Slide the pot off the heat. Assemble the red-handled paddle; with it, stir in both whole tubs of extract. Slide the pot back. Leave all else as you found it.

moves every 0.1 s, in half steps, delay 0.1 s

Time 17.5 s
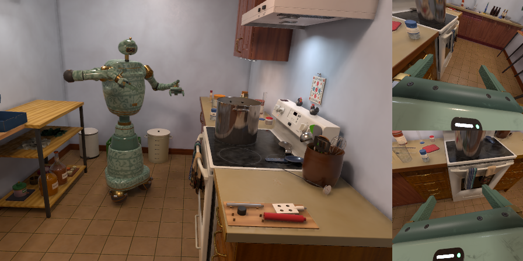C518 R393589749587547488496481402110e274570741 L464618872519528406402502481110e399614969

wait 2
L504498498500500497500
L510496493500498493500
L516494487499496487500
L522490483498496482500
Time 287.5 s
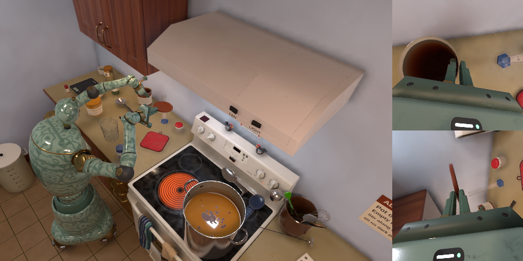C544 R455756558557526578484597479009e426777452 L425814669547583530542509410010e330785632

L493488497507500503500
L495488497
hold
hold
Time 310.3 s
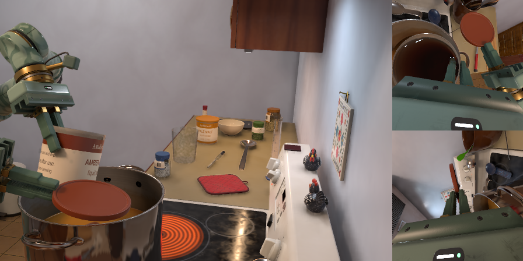C515 R445568402597526502474597500009e331560361 L437560429540581457453477415011e401540521

L494484504483500510500
L494484504483500510500
L494484504483500510500
L496486505483500510500
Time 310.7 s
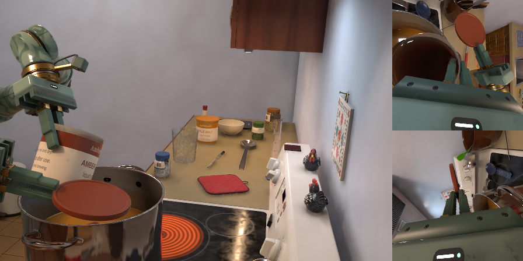C515 R445568402597526502474597500009e331560361 L436558428533576444455460420010e405545526

L496488505483500510500
L496488505483500510500
L497488507483500510500e518540523
Re500500500 L497490507483500510500e519542521
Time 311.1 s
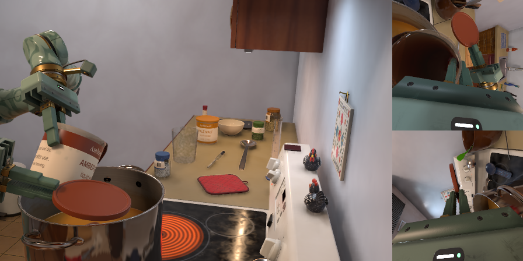C515 R445568402597526502474597500009e331559361 L436558428526569433460445427009e410552531

Re501506498 L497490507483500508500e516532522
L498494506485500509500e515532522
Re500498500 L499484506483500508500e509528524
L498488510484500511500e509530525
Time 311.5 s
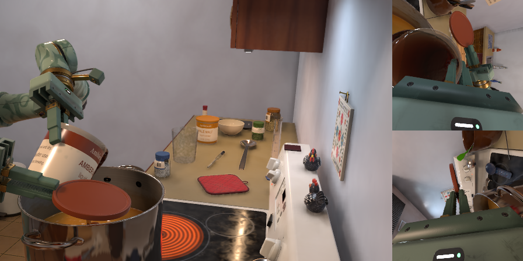C515 R445568402596526502474596500009e332561361 L437558429521561423465432436009e413561534

L495482511483500508500e507528525
L497494512484500511500e507538525
L502486510481500509500e505534524
L503488512482500512500e504536521
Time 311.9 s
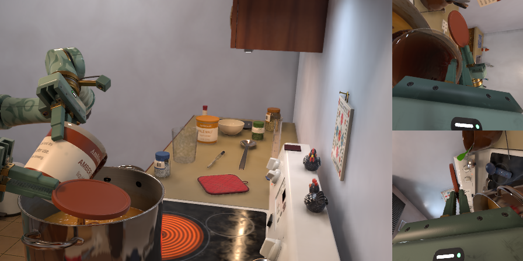C515 R444568402597526502474597500009e331560361 L437556431517550415471421447009e414568538

L503484514482500512500e504536521
L501484513481500509500e503534519
L504484515481500509500e500538520
L504482517480500511500e499538517
